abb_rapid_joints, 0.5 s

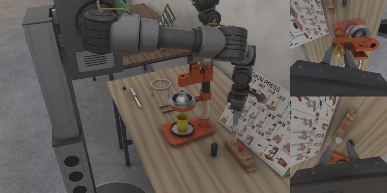R joints 80 11 -119 65 -58 3 8, 580 -165 181, 0 -1 -100, -64 -77 0, 45. L joints 104 -2 -122 89 -58 15 -100, 519 26 351, 0 0 -100, -98 19 0, 33. Torso joints 904. Base. Camera 24 -1080 973, 16 82 -54, 97 -23 -6
T_ROB_R: MoveAbsJ [80.1,11.0,-119.5,65.1,-57.7,3.3,7.6], vmax, fine, tool0;
T_ROB_R: g_MoveTo 45.1;
T_ROB_L: MoveAbsJ [104.2,-1.8,-122.1,88.9,-57.9,14.8,-100.1], vmax, fine, tool0;
T_ROB_L: g_MoveTo 33.1;
Set_torso [904.1];
Set_base [0.0,0.0,0.0];

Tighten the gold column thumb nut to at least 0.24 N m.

T_ROB_R: MoveAbsJ [80.1,10.9,-119.5,65.0,-57.7,3.4,7.5], vmax, fine, tool0;
T_ROB_L: MoveAbsJ [106.0,-2.9,-125.6,89.5,-53.9,16.2,-121.4], vmax, fine, tool0;
T_ROB_L: g_MoveTo 21.9;
Set_base [-0.1,0.0,0.0];
